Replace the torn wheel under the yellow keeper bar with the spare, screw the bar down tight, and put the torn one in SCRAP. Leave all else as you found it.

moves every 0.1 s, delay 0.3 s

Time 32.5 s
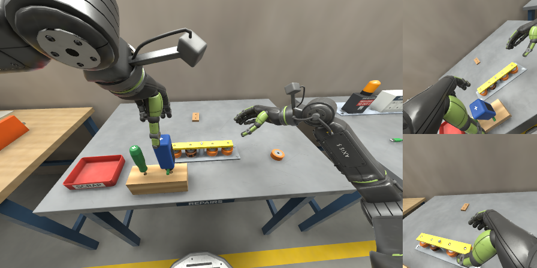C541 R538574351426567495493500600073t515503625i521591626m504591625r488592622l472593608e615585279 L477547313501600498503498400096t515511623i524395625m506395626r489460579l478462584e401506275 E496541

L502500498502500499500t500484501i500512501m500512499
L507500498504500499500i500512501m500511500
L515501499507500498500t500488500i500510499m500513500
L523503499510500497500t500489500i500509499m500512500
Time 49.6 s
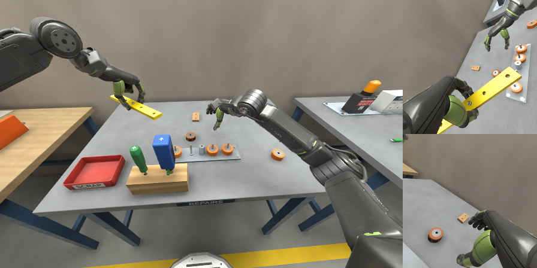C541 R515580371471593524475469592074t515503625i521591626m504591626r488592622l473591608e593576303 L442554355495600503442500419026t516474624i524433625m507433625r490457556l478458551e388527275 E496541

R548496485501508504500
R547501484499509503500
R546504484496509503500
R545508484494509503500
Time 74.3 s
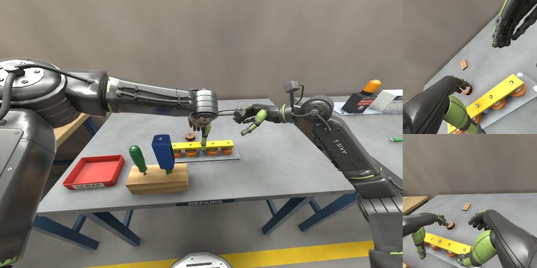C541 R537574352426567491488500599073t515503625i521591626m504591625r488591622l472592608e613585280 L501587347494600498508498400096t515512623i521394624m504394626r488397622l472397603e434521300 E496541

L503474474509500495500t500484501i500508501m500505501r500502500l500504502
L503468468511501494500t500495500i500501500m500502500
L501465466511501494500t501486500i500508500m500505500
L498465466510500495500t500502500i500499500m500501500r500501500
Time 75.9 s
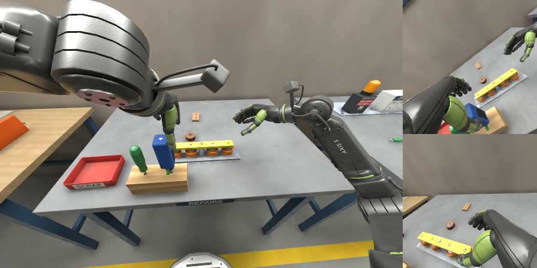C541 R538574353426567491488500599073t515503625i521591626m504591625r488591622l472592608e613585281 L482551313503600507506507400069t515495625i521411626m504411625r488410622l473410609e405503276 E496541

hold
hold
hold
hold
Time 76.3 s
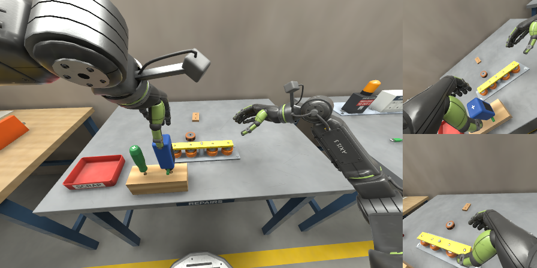C541 R538574353426567491488500599073t515503625i521591626m504591625r488591622l472592608e613585281 L477550313501600500505500400069t515495625i521411626m504411625r488410622l473410609e402505275 E496541

L499502498
L499507498
L498513499500500499500e498502500
L498517499
L498522499501500499500
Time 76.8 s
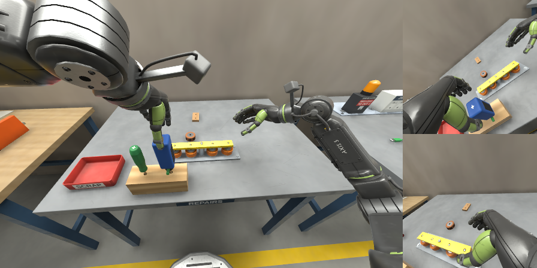C541 R538574353426567491488500599073t515503625i521591626m504591625r488591622l472592608e613585281 L477551312500600500505500400069t515495625i521411626m504411625r488410622l473410609e402505275 E496541

L499525499t500497500i500502500m500505500r500504500l500504500
L498523499l500504500
L499518499t500497500m500505500r500504500l500503500
L499512498t500497500i500502500m500503500r500504500l499499499
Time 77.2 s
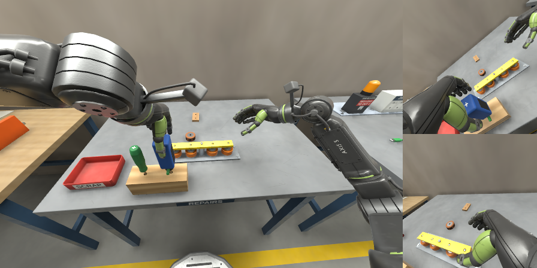C541 R538574353426567491488500599073t515503625i521591626m504591625r488591622l472592608e613585281 L477560313502600501505501400069t515495625i521411626m504411625r488410622l473410609e401507276 E496541

L499506498t500497500m500505500r500505500l499497498
L499503499t500497500i500503500m500505500r500505500l499497498
Lt500497500m500505500r500505500l499492498
L500500499t500496500i500502500m500505500r500505500
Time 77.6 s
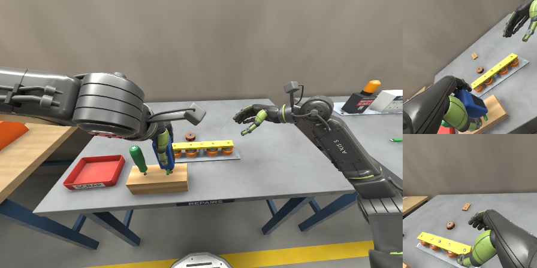C541 R538574352426567491488500599073t515503625i521591626m504591625r488591622l472592608e613585280 L477567312502600501505501400062t515492625i521413626m504417625r488415622l474417611e401511279 E496541

Li500503500m500505500r500505500
Lt500496500m500505500r500505500
L499499499t500496500i500503500m500505500r500505500
Lt500496500i500504500m499500500r500505500
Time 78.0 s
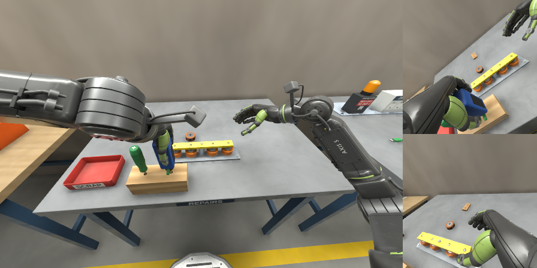C541 R538574352426567491488500599073t515503625i521591626m504591625r488591622l472592608e613585280 L477568312502600501505501400053t515488625i521416626m504423625r488422622l473411609e401511279 E496541

Lt500496500r500506500
Lt500496500i500505500r500501500
Lt500496500i500506500
Lt500495500i500506500
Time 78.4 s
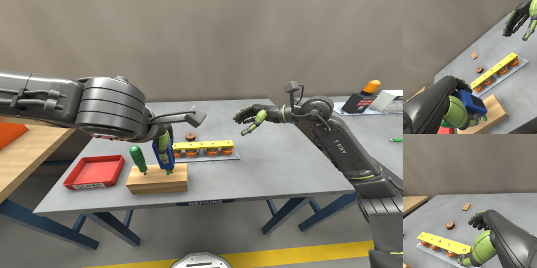C541 R538574352426567491488500599073t515503625i521591626m504591625r488591622l472592608e613585280 L477568313502600501505501400046t515483625i521420626m504426626r488427622l472410609e401511279 E496541

Lt499500500i500507500
Lt499506499i500495499m500495499r500494499l500507501
Lt500518499i500483499m500486500r500483499l500499500
Lt500517499i500480498r500482499
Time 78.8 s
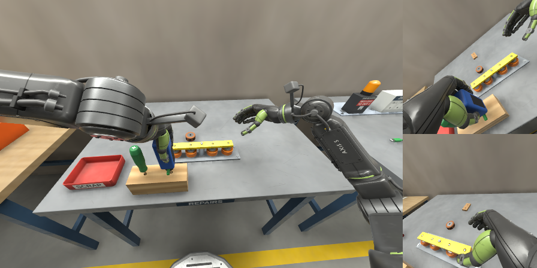C541 R538574352426567491488500599073t515503625i521591626m504591625r488591622l472592608e613585280 L477568312502600501505501400040t515480625i521425626m504425626r488427622l472410609e401511279 E496541

Lt500510500i500489500r500489500l500497499
Lt500502500i500498500l500499500
Li500503500
Li500502500
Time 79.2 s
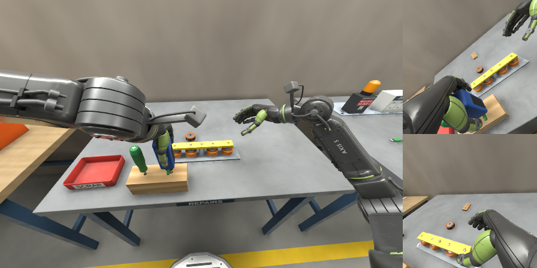C541 R538574352426567491488500599073t515503625i521591626m504591625r488591622l472592608e613585280 L477568313502600501505501400070t515496624i521409625m503412626r488411621l472409609e401511279 E496541

L499496499
L499492499
L499487499
L499482499
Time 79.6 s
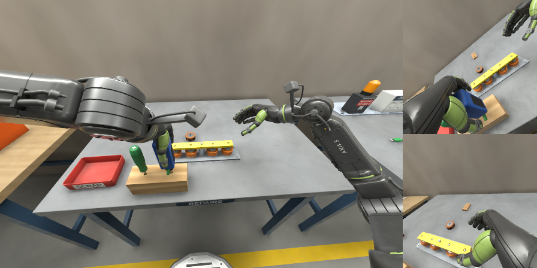C541 R538574352426567491488500599073t515503625i521591626m504591625r488591622l472592608e613585280 L477568312502600501505501400070t515496624i521411625m503411626r488410622l472410609e401511279 E496541

L499476499
L499473499e500490490
L499475499
L500478498
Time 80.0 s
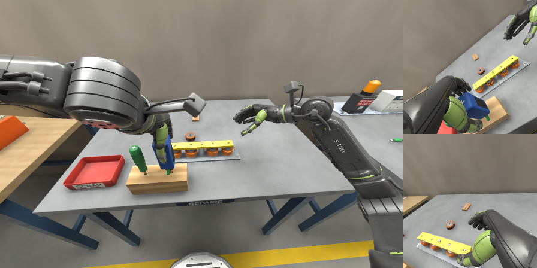C541 R538574352426567491488500599073t515503625i521591626m504591625r488591622l472592608e613585280 L477562313502600501505501400070t515496624i521411625m503411626r488410622l472410609e401510278 E496541

L500485499
L499491499
L499495499
L499497499500499499500
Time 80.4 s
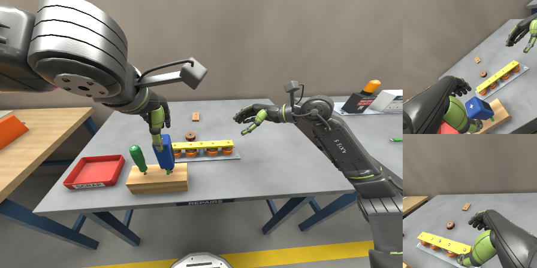C541 R538573353426567491488500599073t515503625i521591626m504591625r488591622l472592608e613585281 L477551312502600501505501400070t515496624i521411625m503411626r488410622l472410609e401506275 E496541

hold
hold
hold
hold
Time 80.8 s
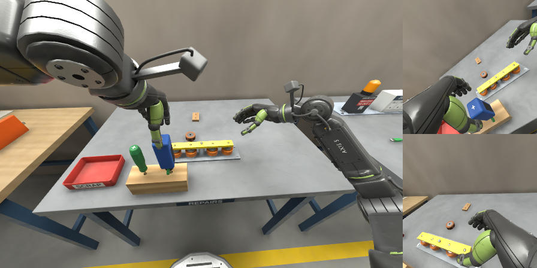C541 R538574353426567491488500599073t515503625i521591626m504591625r488591622l472592608e613585281 L477550313502600501506501400070t515496624i521411625m503411626r488410622l472410609e401505274 E496541

L499503498
L499507498
L499513499500499500500
L499518499
L499523498501499500500
L499525499501499500500t500494500i500506500m501505500r500505500l500504500
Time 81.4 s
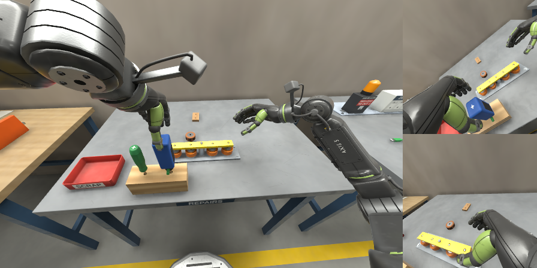C541 R538574353426567491488500599073t515503625i521591626m504591625r488591622l472592608e613585281 L477552312502600501506501400070t515496624i521411625m503411626r488410622l472410609e401506274 E496541

L499522499l500504500e501505506
L499517499m500505500r500505500l500503500e501503504
L499512498t500497500m500501499r500504500l500500499
L499507499t500489499i500506500m500503499r500507500l499503498
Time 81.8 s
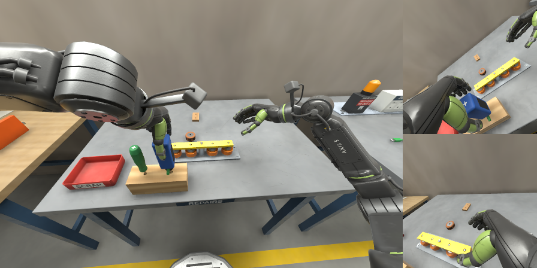C541 R538574353426567491488500599073t515503625i521591626m504591625r488591622l472592608e613585281 L476561312502600501508501400068t515495624i521412625m504412626r488411622l472411609e401509277 E496541

L499503499t500495500i500505500m500505500r500505500l499496498
L499501499t500496500i500505500r500505500l499496498
Lt500497500i500505500m500504500r500505500l500501499
Li500505500m500505500r500505500
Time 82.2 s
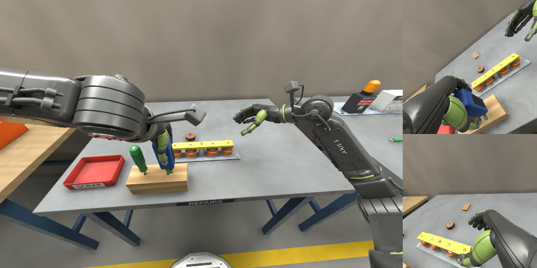C541 R538574352426567491488500599073t515503625i521591626m504591625r488591622l472592608e613585280 L476567312502600501508501400056t515488624i521417625m504416625r488417622l473418611e401510279 E496541

Lt500496500i500505500m500505500r500505500
Lt500497500i500505500m500505500r500505500l500505500
Lt500497500i500499500m500505500r500505500l500505500
Lt500501500i500501500m500501500r500501500l500506500
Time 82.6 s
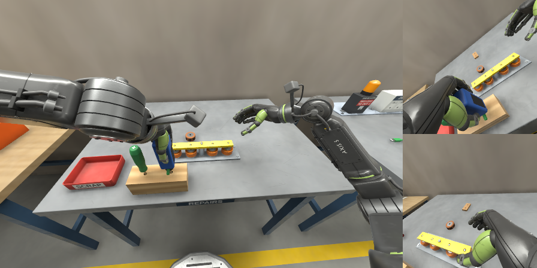C541 R538574352426567491488500599073t515503625i521591626m504591625r488591622l472592608e613585280 L476568312502600501508501400044t515482624i521424625m504422625r488424622l473419609e401510279 E496541

Lt501487498i500507499m500503499r500502499l500506500
Lt502473493i500515497m500506498r500504499
Lt503466489i500519495m500509497r500505499
Lm500509497
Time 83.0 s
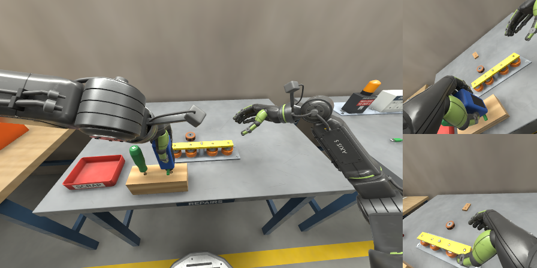C541 R538574352426567491488500599073t515503625i521591626m504591625r488591622l472592608e613585280 L476568312502600501508501400040t515481624i521425625m504426626r488428622l473425609e401510279 E496541

Lt502467489i499521495m500512497l500502500
L500495499r501505499
L500490499l500502500
L500482499
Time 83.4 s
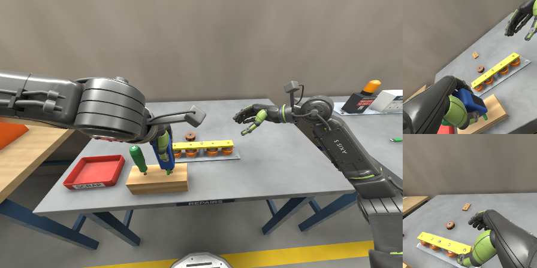C541 R538574352426567491488500599073t515503625i521591626m504591625r488591622l472592608e613585280 L476568312502600501508501400036t516478624i521427625m504426625r487428622l473429609e401510279 E496541

L499474498
L499467499
L500465499
L501466502
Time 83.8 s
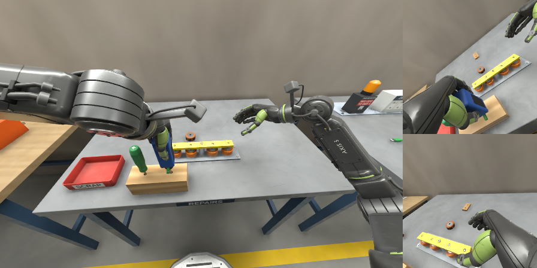C541 R538574352426567491488500599073t515503625i521591626m504591625r488591622l472592608e613585280 L476565312502600501508501400036t516478624i521427626m504427625r488428622l473431609e401509278 E496541

L504470505e508489495
L511476514500499500500e515489502
L518483522e523491511
L525490531e530495518
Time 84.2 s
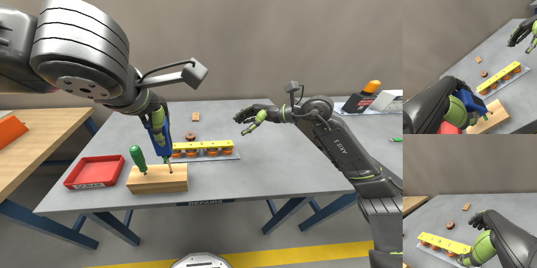C541 R538574352426567491488500599073t515503625i521591626m504591625r488591622l472592608e614585280 L477551313502600501508501400036t516478624i521427626m504427625r488428622l473431609e401505275 E496541

L530494538500500501500e535498521
L532496540e539500522
L531496539t501466488m501510497e539502520
L528499535e536504518
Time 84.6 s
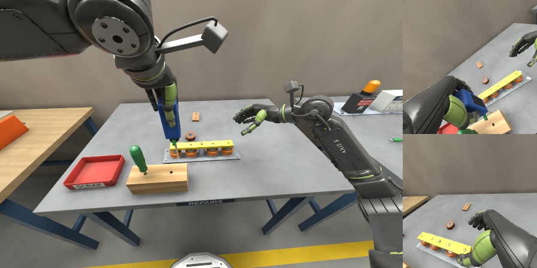C541 R538574353426567491488500599073t515503625i521591626m504591625r488591622l472592608e613585281 L484544322502600501509501400036t516478624i521427626m504427625r488428622l473431609e411502279 E496541

L524501531501500500500e532505515
L516504522
L509506513
L503506505501500500500
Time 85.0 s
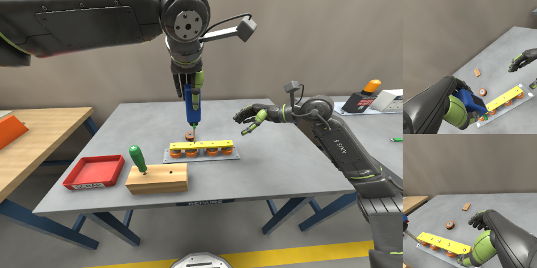C541 R537574352426567491488500599073t515503625i521591626m504591625r488591622l472592608e613585280 L498543339501600500509500400036t516478624i521427626m504427625r488428622l473431609e427502287 E496541

L500504500
hold
hold
hold
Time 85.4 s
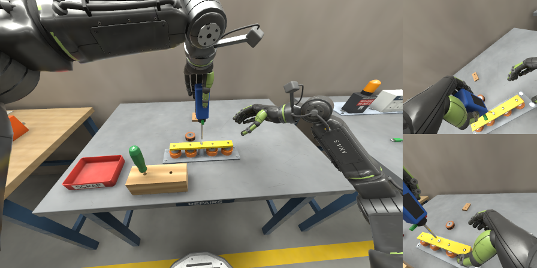C541 R537574352426567491488500599073t515503625i521591626m504591625r488591622l472592608e613585280 L503546347501600500509500400036t516478624i521427626m504427625r488428622l473431609e433505291 E496541

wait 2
R496497498502500501500
R493495496504500501500
R487492493507499502500
R482489492510498504500
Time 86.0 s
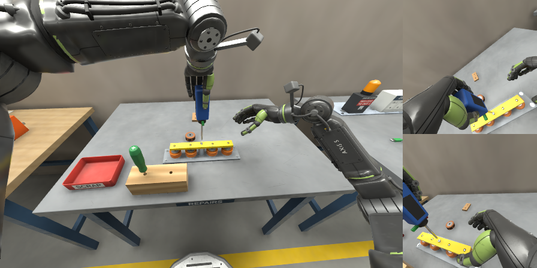C541 R537574352426567491488500599073t515503625i521591626m504591625r488591622l472592608e613585280 L503547347501600500509500400036t516478624i521427626m504427625r488428622l473431609e433505291 E496541

R478487490513498506500
R475485489516498506500
R473484489516498506500
R472484489515498506500
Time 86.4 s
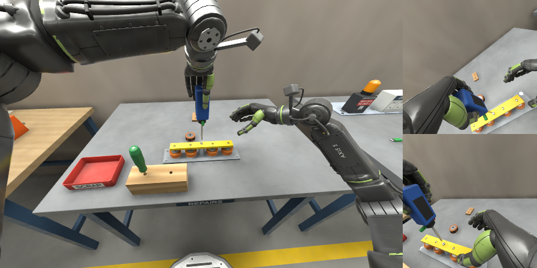C541 R532571351424565497487490599073t515503625i521591626m504591625r488591622l472592608e613587279 L503547347501600500509500400036t516478624i521427626m504427625r488428622l473431609e433505291 E496541

R472487491513499506500
R473490494511499505500
R472493497507499503500
R473495500504499501500 Lt500466488
